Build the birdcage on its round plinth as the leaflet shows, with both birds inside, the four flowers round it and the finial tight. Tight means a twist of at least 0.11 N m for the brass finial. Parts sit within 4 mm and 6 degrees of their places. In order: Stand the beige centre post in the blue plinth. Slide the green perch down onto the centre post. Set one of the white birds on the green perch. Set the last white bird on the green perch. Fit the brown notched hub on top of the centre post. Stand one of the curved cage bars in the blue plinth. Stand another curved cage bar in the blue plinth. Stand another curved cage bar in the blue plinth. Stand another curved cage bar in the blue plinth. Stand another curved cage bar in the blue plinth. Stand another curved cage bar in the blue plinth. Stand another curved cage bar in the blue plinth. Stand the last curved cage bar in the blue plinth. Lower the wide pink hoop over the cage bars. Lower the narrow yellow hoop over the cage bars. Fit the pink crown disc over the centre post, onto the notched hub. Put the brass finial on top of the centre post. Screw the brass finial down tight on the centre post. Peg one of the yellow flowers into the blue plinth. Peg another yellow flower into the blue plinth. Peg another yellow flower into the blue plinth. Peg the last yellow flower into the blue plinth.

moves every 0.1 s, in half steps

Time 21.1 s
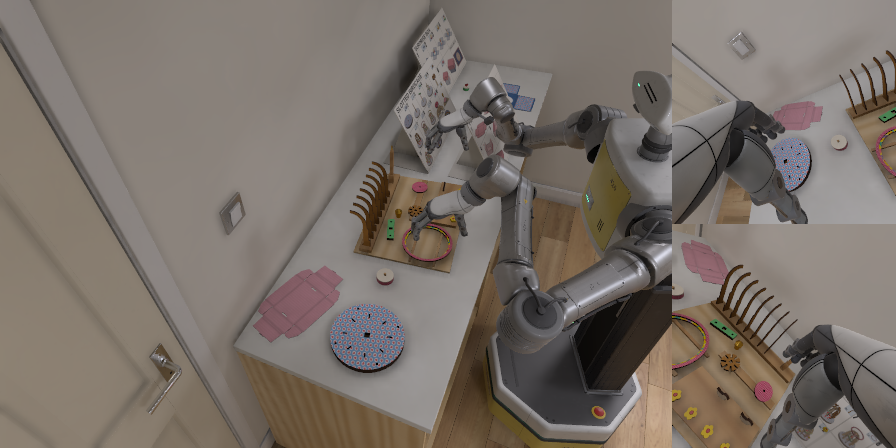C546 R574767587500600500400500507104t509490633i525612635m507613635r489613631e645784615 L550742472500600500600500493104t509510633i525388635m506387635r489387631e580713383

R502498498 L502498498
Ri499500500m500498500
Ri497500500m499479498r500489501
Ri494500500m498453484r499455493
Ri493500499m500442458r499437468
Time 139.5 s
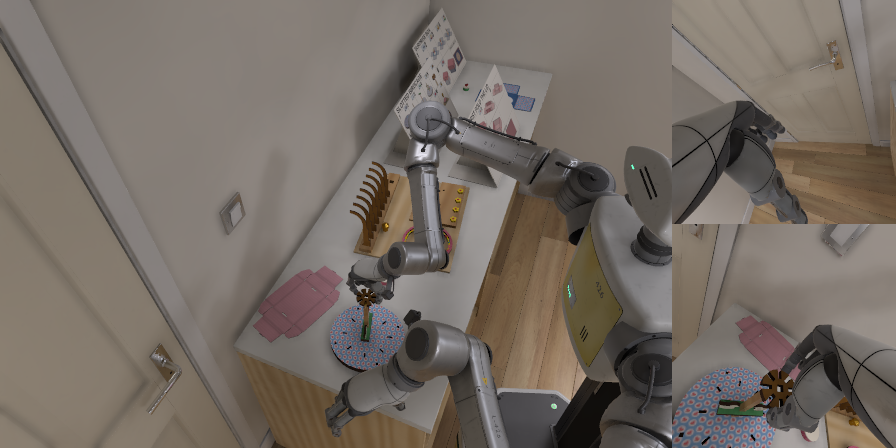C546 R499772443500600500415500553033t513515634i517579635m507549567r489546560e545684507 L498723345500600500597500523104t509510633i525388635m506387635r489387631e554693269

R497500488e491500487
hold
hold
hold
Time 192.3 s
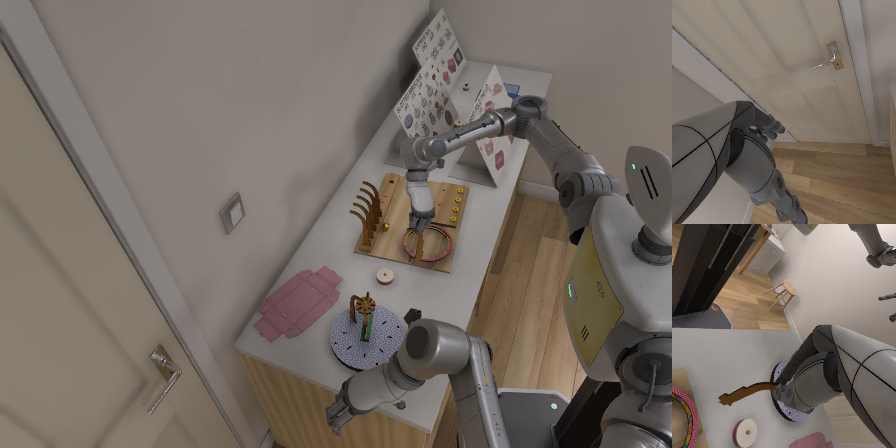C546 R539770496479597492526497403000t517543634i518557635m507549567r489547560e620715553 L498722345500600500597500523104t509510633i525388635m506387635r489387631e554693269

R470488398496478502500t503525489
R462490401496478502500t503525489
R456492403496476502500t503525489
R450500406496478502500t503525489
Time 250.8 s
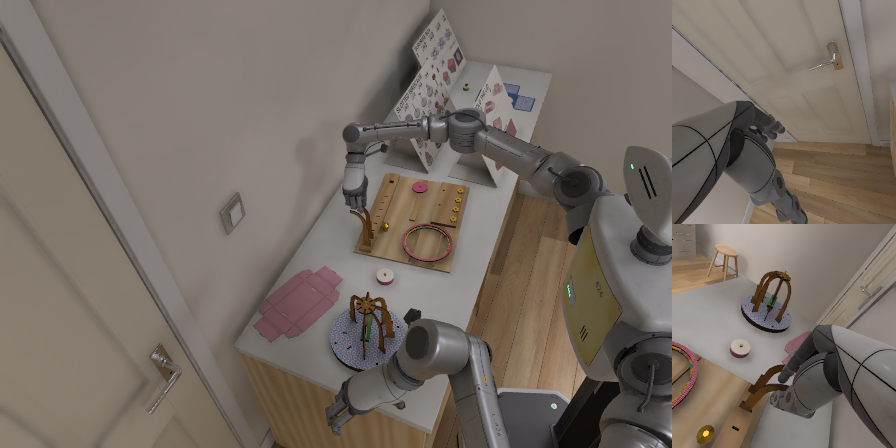C546 R499783538513599495468500405005t516535635i517566636m507547580r489543571e577713539 L498722345500600500597500523104t509510633i525388635m506387635r489387631e554693269

Rt501506500
Rt501506500i500495500
Rt501505500i500495500
Rt501504500i501495500
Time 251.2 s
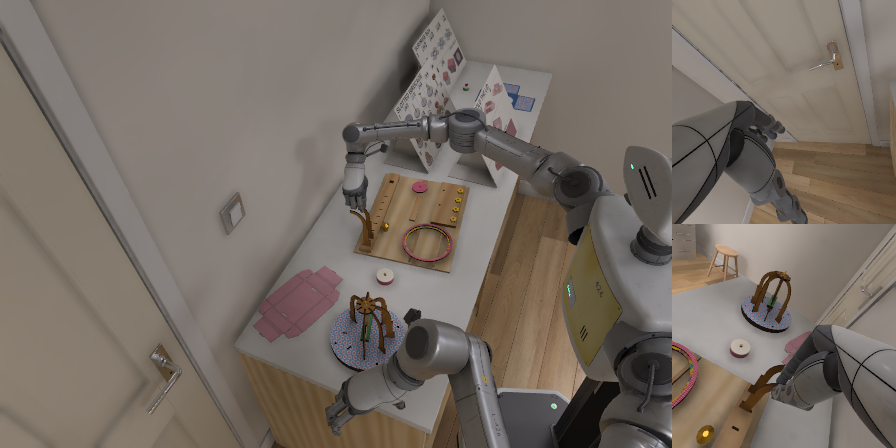C546 R499783538513599495468500405000t517542635i517561636m507547580r489543571e577713539 L498722345500600500597500523104t509510633i525388635m506387635r489387631e554693269

Rt500506497i501493497
Rt502517493i503484493m500500497r500500497
Rt503527487i505475487
Rt503528487i505474487m500500496r500500497
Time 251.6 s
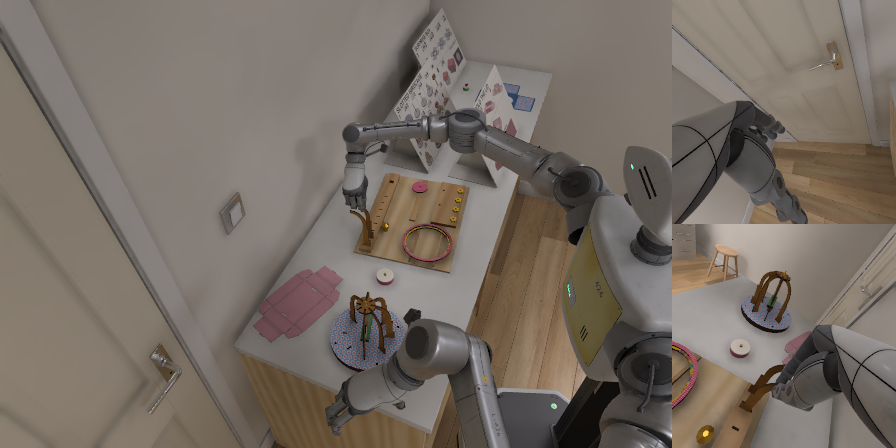C546 R499783538513599495468500405000t517544634i518558635m507547578r489543569e577713539 L498722345500600500597500523104t509510633i525388635m506387635r489387631e554693269

Rt503527488i505474487m500500497r500500497
Rt503527488m500500497r500500497
R502494498t503527488m500500497r500500497
R502486498t503527488m500500497r500501497
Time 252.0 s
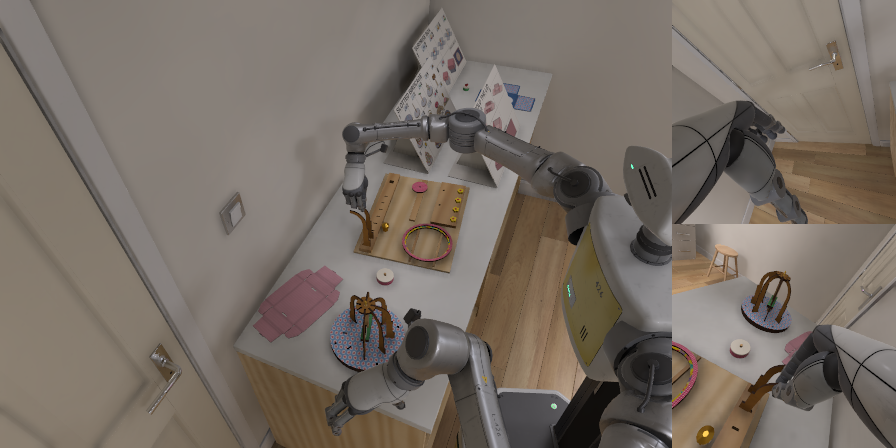C546 R499783538513599495468500405000t518544634i518558635m507547574r489543565e577713539 L498722345500600500597500523104t509510633i525388635m506387635r489387631e554693269

R502480498t503527488m500500497r500501497
R504478498t503527488m500500497r500501497
R504478498t503527488m500500497
R504478498t503527488m500500497r500501498
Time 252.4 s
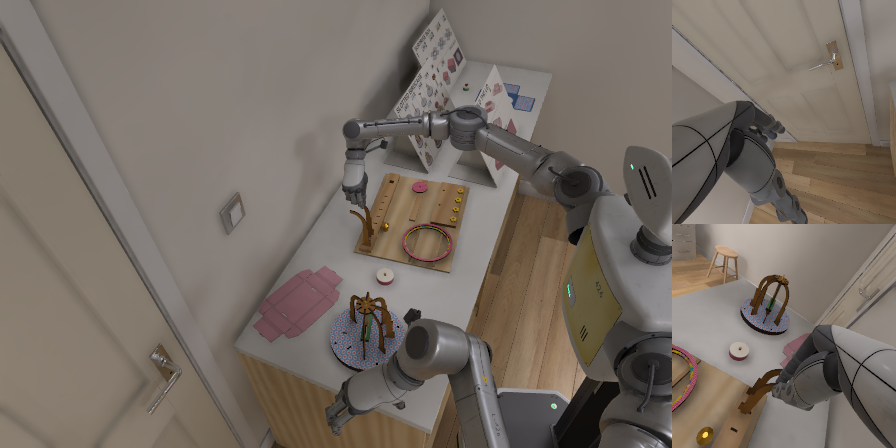C546 R499779538513599495468500405000t518545634i518558635m507548570r489545562e578711540 L498722345500600500597500523104t509510633i525388635m506387635r489387631e554693269

R502484498t503527488m500501498
R502492498t503527488m500501498r500502499
Rt503527488
Rt503527488
Rt503527488
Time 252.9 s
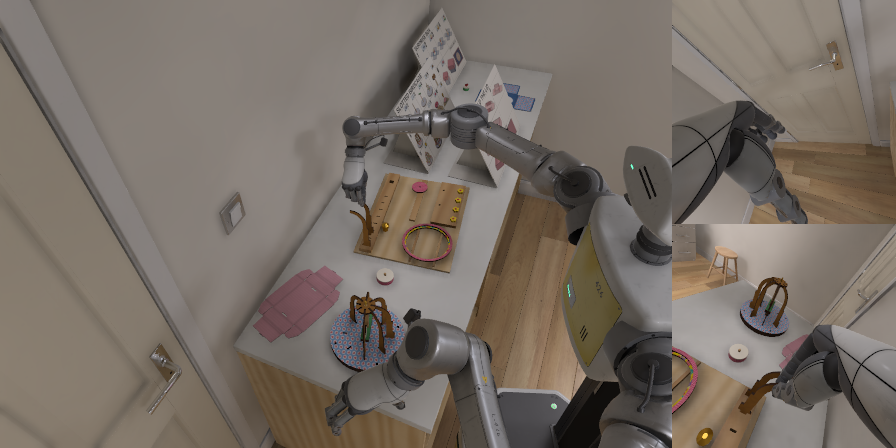C546 R499777538513599495468500405000t518545634i518558635m507549568r489547560e578710540 L498722345500600500597500523104t509510633i525388635m506387635r489387631e554693269

R504488498t503527488
R504472498t503527488
R502458498502504500500t503527488
R502448498500512500500t503527488
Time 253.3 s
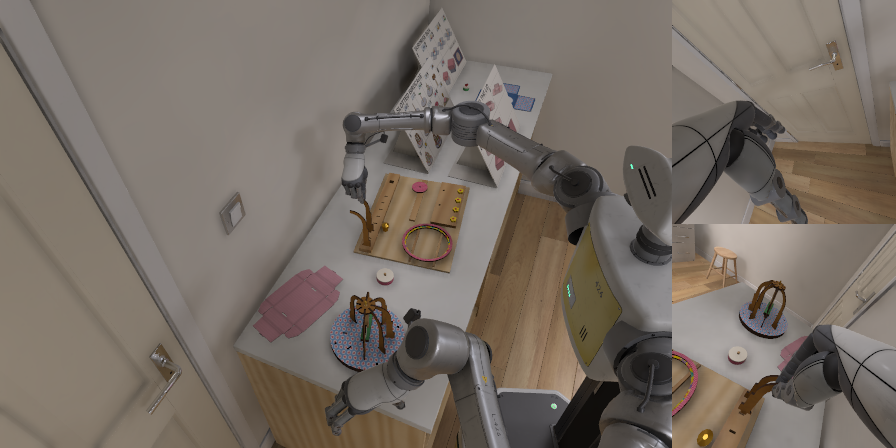C546 R499772538513599496467500406000t518545634i518558635m507549568r489547560e579707541 L498722345500600500597500523104t509510633i525388635m506387635r489387631e554693269

R504434498500522502500t503527488
R504422498500530502500t503527488e536454521
R504412500500534502500t503527488
R504408498500536502500t503527488
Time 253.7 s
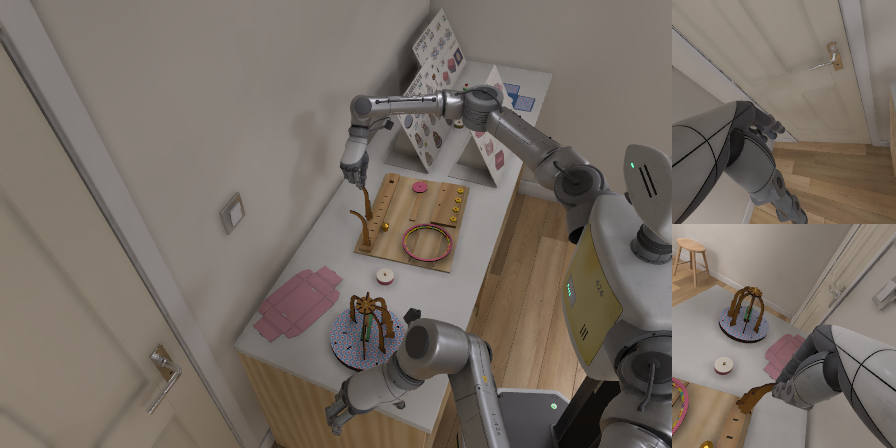C546 R499758538512599494451500413000t518545634i518558635m507549568r489547560e588698546 L498722345500600500597500523104t509510633i525388635m506387635r489387631e554692269

R499410492500538502500t503527488
R493410487498538502500t503527488
R482424471498536502500t503527488
R466446453500536502500t503527488
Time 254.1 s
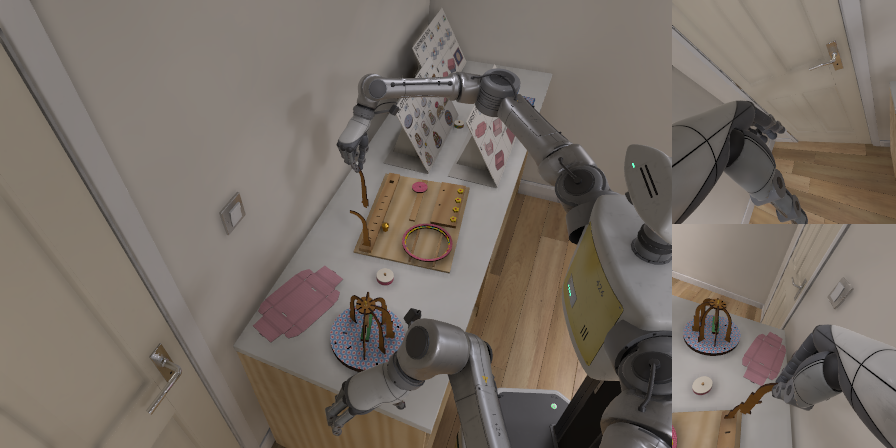C546 R498739536508599491428500430000t518545634i518558635m507549568r489547560e596689548 L498722345500600500597500523104t509510633i525388635m506387635r489387631e554692269

R455476439502536502500t503527488e487484493
R448504434502538502500t503527488
R448524432500538502500t503527488
R450534432500536504500t503527488
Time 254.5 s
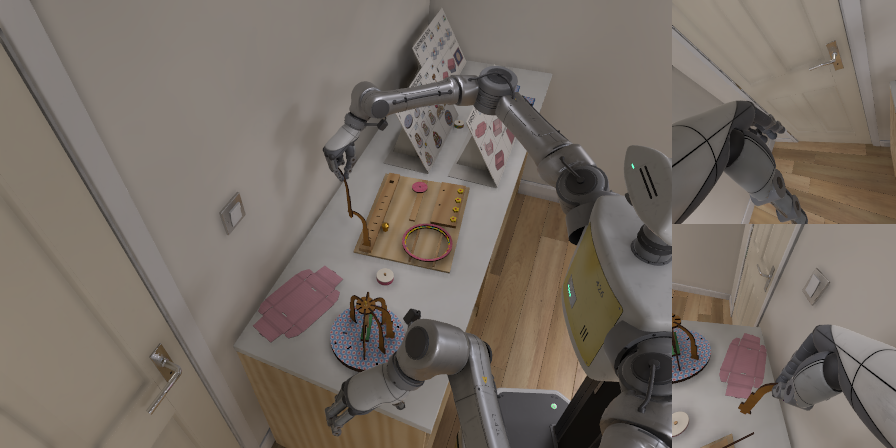C546 R487736524506599490412500453000t518545634i518558635m507549568r489547560e592687546 L498722345500600500597500523104t509510633i525388635m506387635r489387631e554693269

R454538434502536504500t502527488
R456540431502538504500t502527488
R458540429502538504500t502527488
R466540425502536502500t502527488
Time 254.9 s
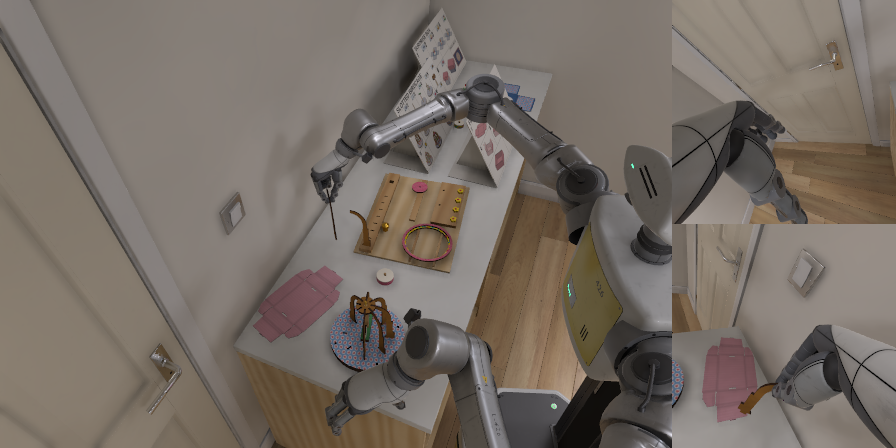C546 R475745507501599490401499484000t518545634i518558635m507549568r489547560e584691543 L498722345500600500597500523104t509510633i525388635m506387635r489387631e554693269

R476540422502536502500t502527488
R485540419502538502500t502527488
R497538416502538502500t502527488
R507538415504536502500t502527488
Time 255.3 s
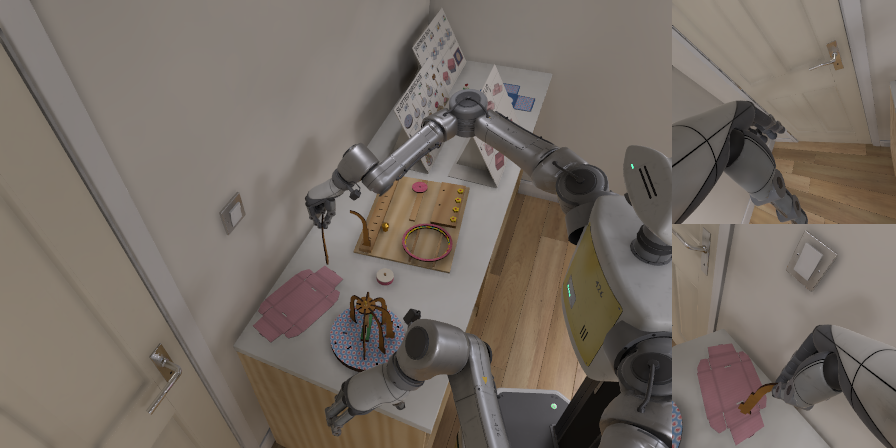C546 R471754490498600491401499512000t518545634i518558635m507549568r489547560e574699538 L498722345500600500597500523104t509510633i525388635m506387635r489387631e554693269

R515534416504536502500t502527488
R521532416502538502500t502527488e448538458
R525532418502538500500t502527488e444536450
R529532417502536498500t502527488e441534445
